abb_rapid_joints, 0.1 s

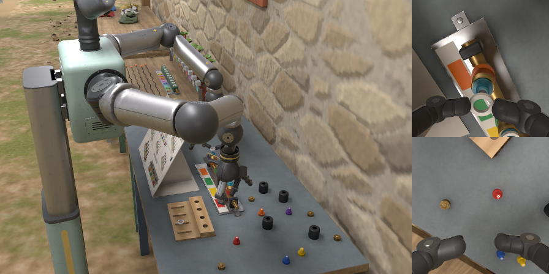R joints 115 68 -125 128 -75 -1 109, 392 -342 199, 0 -1 -100, 79 61 -1, 25, tips 0 -22 129, 23 102 129, 0 20 131, -23 103 129. L joints 96 23 -121 95 -63 3 -54, 520 136 113, -1 2 -100, 81 -58 -2, 18, tips 0 20 128, 23 -90 138, 0 -16 130, -23 -90 138. Torso joints 863. Base. Camera -68 -1409 1006, 30 84 -45, 94 -34 0
T_ROB_R: MoveAbsJ [114.8,68.4,-125.5,128.1,-75.3,-0.7,109.2], vmax, fine, tool0;
T_ROB_R: g_MoveTo 25.1;
T_ROB_R: Set_thumb [0.0,-22.4,128.9];
T_ROB_R: Set_index [23.0,102.3,129.1];
T_ROB_R: Set_middle [0.0,20.4,130.7];
T_ROB_R: Set_ring [-23.0,102.6,129.0];
T_ROB_L: MoveAbsJ [96.2,23.4,-120.8,95.4,-62.6,3.4,-54.5], vmax, fine, tool0;
T_ROB_L: g_MoveTo 17.9;
T_ROB_L: Set_thumb [0.0,19.7,128.5];
T_ROB_L: Set_index [23.0,-89.8,138.3];
T_ROB_L: Set_middle [0.0,-16.0,130.1];
T_ROB_L: Set_ring [-23.0,-89.9,138.3];
Set_torso [863.2];
Set_base [0.0,0.0,0.0];

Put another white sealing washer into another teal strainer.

T_ROB_R: Set_thumb [0.0,-22.7,129.0];
T_ROB_R: Set_index [23.0,102.0,129.4];
T_ROB_R: Set_middle [0.0,21.0,130.7];
T_ROB_R: Set_ring [-23.0,102.1,129.1];
T_ROB_L: MoveAbsJ [95.8,23.2,-121.0,94.9,-62.4,3.2,-54.7], vmax, fine, tool0;
T_ROB_L: g_MoveTo 3.0;
T_ROB_L: Set_thumb [0.0,17.0,127.4];
T_ROB_L: Set_index [23.0,-89.9,138.3];
T_ROB_L: Set_middle [0.0,-13.7,129.0];
T_ROB_L: Set_ring [-23.0,-89.9,138.2];
